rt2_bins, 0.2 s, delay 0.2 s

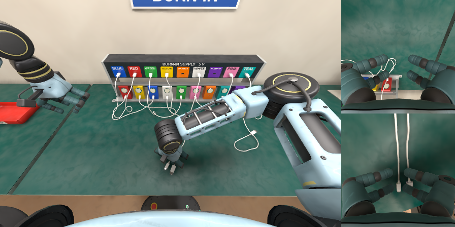R 302 -2 16, 7 -5 -100, -50 -87 1, 18, tips 19 -16 109, 19 18 109, -19 16 109, -19 -16 109. L 400 347 211, 0 0 -100, -1 100 0, 34, tips 19 25 110, 19 -25 109, -19 -25 109, -19 25 110. Base. Head 0 50. Camera 130 2 517, 64 0 -77, 0 -100 0

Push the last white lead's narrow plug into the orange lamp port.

0 128 128 124 128 128 128 219 128 128 128 128 128 128 128 128 128 128 128 128 128 128 128 128 128 128 178 128 128 128 128 128 128 128 128 128 128 128 128 128 128 128 128 128
